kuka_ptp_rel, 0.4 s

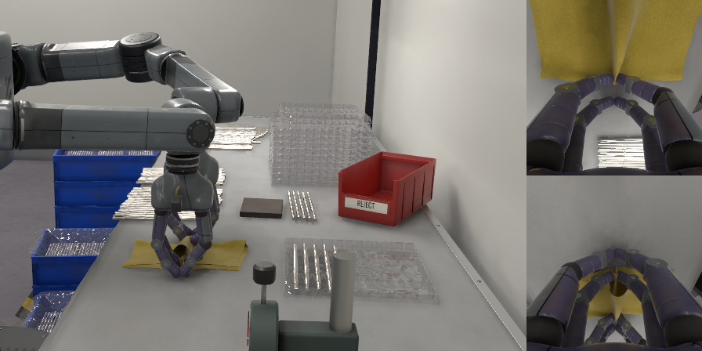R joints 97 74 -101 96 -88 86 22, 576 -368 20, 0 0 -100, -100 0 0, 0, tips 22 -7 177, 22 7 178, -22 10 177, -22 -9 177. L joints 98 -2 -104 62 -76 81 -117, 576 -204 21, 0 0 -100, -100 1 0, 1, tips 22 10 175, 22 -10 174, -22 -8 174, -22 8 174. Torso joints 392. Camera 710 -1650 521, 1 97 -25, 100 0 3

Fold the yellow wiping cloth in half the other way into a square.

R: PTP_REL {A1 1.01, A2 0.11, A3 1.25, A4 0.15, A5 0.51, A6 2.18, A7 0.07}
L: PTP_REL {A1 1.21, A2 0.09, A3 0.98, A4 -0.07, A5 0.61, A6 1.43, A7 -0.10}
L: GRIP(0.0)
